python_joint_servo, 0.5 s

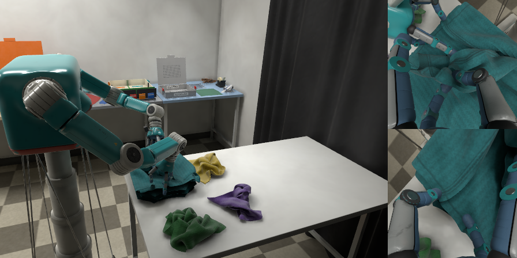R joints 41 15 -42 64 57 -99 38, 408 -124 889, -37 10 -92, 93 6 -37, 47, tips 0 -29 123, 94 0 110, 0 31 123, -96 0 109. L joints 47 25 -57 80 82 -65 50, 431 12 961, -13 -57 -81, -99 2 15, 0, tips 0 8 121, 75 0 122, 0 -6 119, -75 0 122. Torso joints 625. Base. Camera 168 -1213 1615, 32 86 -39, 94 -34 3
right.servo_j([0.717, 0.258, -0.741, 1.121, 0.996, -1.733, 0.666])
right.gripper.move(0.047)
right.move_thumb(0.000, -0.029, 0.123)
right.move_index(0.094, 0.000, 0.110)
right.move_middle(0.000, 0.031, 0.123)
right.move_ring(-0.096, 0.000, 0.109)
left.servo_j([0.828, 0.435, -0.995, 1.399, 1.427, -1.129, 0.866])
left.gripper.move(0.000)
left.move_thumb(0.000, 0.008, 0.121)
left.move_index(0.075, 0.000, 0.122)
left.move_middle(0.000, -0.006, 0.119)
left.move_ring(-0.075, 0.000, 0.122)
torso.move(0.625)
base.move(0.000, 0.000, 0.000)

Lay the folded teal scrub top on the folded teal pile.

right.servo_j([0.616, 0.433, -0.679, 1.470, 0.976, -1.743, 0.729])
right.gripper.move(0.045)
right.move_index(0.097, 0.000, 0.108)
right.move_middle(0.000, 0.030, 0.123)
left.move_thumb(0.000, -0.009, 0.108)
left.move_middle(0.000, 0.017, 0.100)
left.move_ring(-0.076, 0.000, 0.122)
base.move(0.000, 0.000, 0.001)
